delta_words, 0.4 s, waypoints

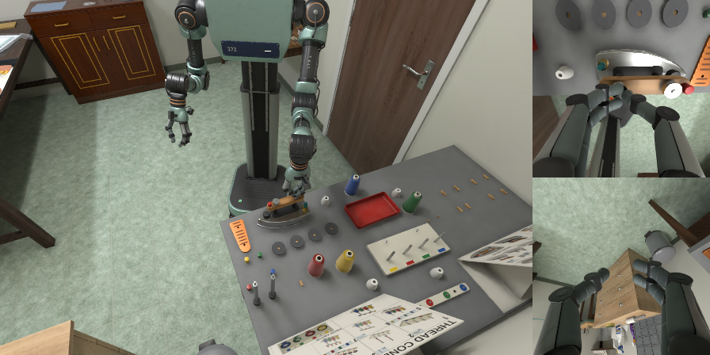R -373 754 847, -15 91 -38, 88 -5 -48, 32, tips 0 -25 145, 12 24 147, -12 24 147. L 104 797 610, 0 100 0, -95 0 -30, 0, tips 0 9 145, 12 -5 144, -12 -5 144. Base. Camera 942, 0 76 65, 100 0 0

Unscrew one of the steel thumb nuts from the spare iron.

R near 1 tipaway 0 open 1t500500500i500500500m500500500 L right 2 down 3 near 1 ccw 49t500496498i500500501m500498500 B500500500
